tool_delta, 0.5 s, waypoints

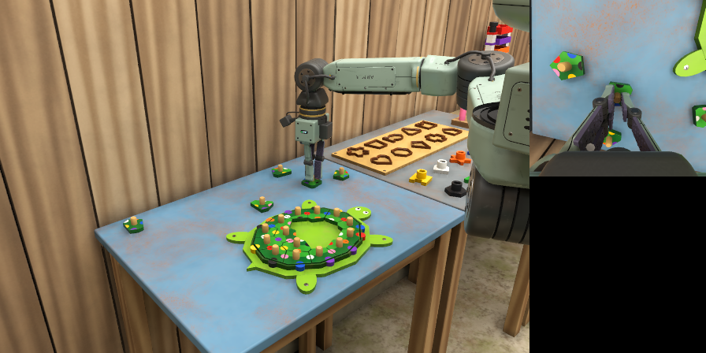R 105 464 1042, 0 100 0, -53 0 -85, 11. Base. Camera 497, -1 41 91, 100 3 0

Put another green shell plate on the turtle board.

R504511463500500486496 B500500500
